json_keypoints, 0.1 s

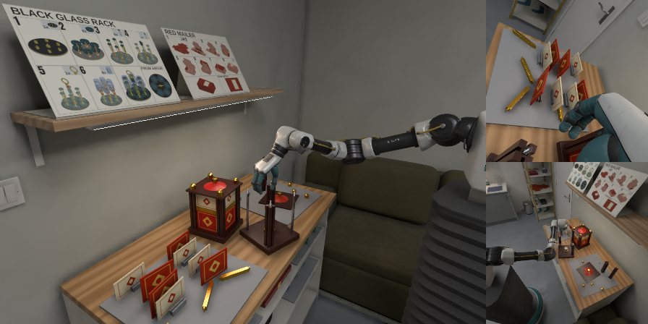R 485 -602 275, 1 -1 -100, 99 -14 1, 43, tips 15 18 124, 24 76 125, 6 76 125, -10 40 66, -21 39 60. Base. Camera 1170 92 724, -60 -73 -33, -77 63 0
{"arm": {"points": [483.9, -601.0, 395.2, 453.8, -597.3, 275.0, 516.1, -606.4, 275.5], "thumb": [15.2, 17.8, 123.9], "index": [23.6, 76.0, 125.4], "middle": [6.5, 75.6, 125.0], "ring": [-9.7, 40.2, 66.0], "little": [-21.4, 38.7, 59.9]}, "base": [0.0, 0.0, 0.000]}

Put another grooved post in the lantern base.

{"arm": {"points": [484.2, -599.4, 395.8, 454.1, -595.7, 275.5, 516.4, -604.8, 276.1], "thumb": [15.3, 17.6, 123.9], "index": [23.6, 76.1, 125.4], "middle": [6.4, 75.7, 124.9], "ring": [-9.8, 40.3, 66.1], "little": [-21.0, 39.1, 59.5]}, "base": [0.1, -7.5, -0.016]}
